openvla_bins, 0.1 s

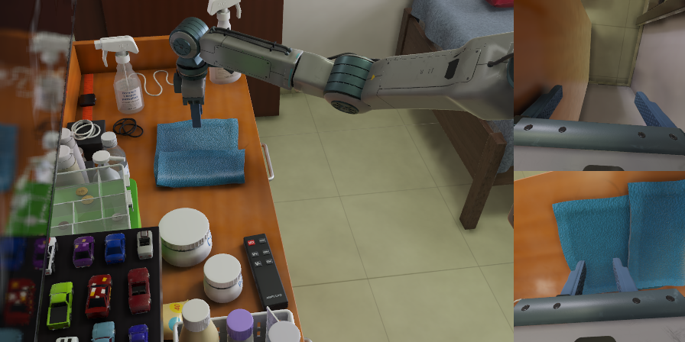R -141 -130 1370, 0 73 69, 3 69 -73, 40. L -45 562 689, 0 73 68, 14 67 -73, 110. Camera 1697, 1 -73 -68

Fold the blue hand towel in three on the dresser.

127 126 130 127 126 127 93 128 128 128 128 128 128 255
